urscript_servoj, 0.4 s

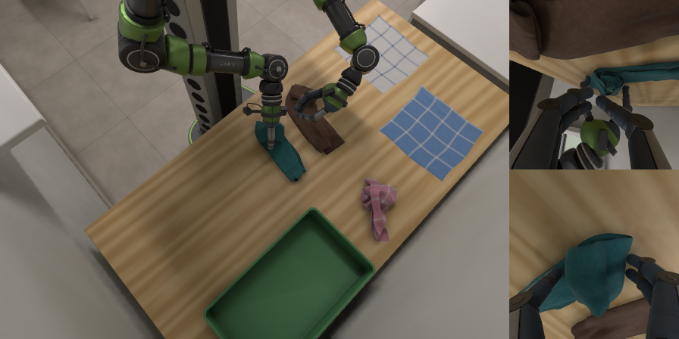R joints -40 -29 99 -46 -81 -70, 254 -197 811, 6 -9 -99, -54 83 -11, 91, tips 0 -55 146, 12 54 147, -12 53 147. L joints -27 4 68 65 -64 145, 318 -109 871, -63 -44 -64, 58 -82 0, 3, tips 0 11 146, 12 -9 146, -12 -10 147. Torso joints 784. Base. Camera 441 -624 1750, -16 29 -94, 86 51 1
servoj([-0.7040, -0.5021, 1.7209, -0.8095, -1.4193, -1.2291]) # right
rq_move(70) # right
set_thumb([0.000, -0.055, 0.146]) # right
set_index([0.012, 0.054, 0.147]) # right
set_middle([-0.012, 0.053, 0.147]) # right
servoj([-0.4735, 0.0674, 1.1949, 1.1396, -1.1236, 2.5341]) # left
rq_move(248) # left
set_thumb([0.000, 0.011, 0.146]) # left
set_index([0.012, -0.009, 0.146]) # left
set_middle([-0.012, -0.010, 0.147]) # left
set_torso([0.784])
set_base([0.000, 0.000, 0.0000])

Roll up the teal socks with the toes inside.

servoj([-0.7022, -0.4920, 1.6950, -0.8097, -1.4116, -1.2145]) # right
rq_move(74) # right
set_thumb([0.000, -0.053, 0.146]) # right
set_index([0.012, 0.052, 0.147]) # right
set_middle([-0.012, 0.051, 0.147]) # right
rq_move(247) # left
set_index([0.012, -0.010, 0.147]) # left
set_base([0.000, 0.000, 0.0001])
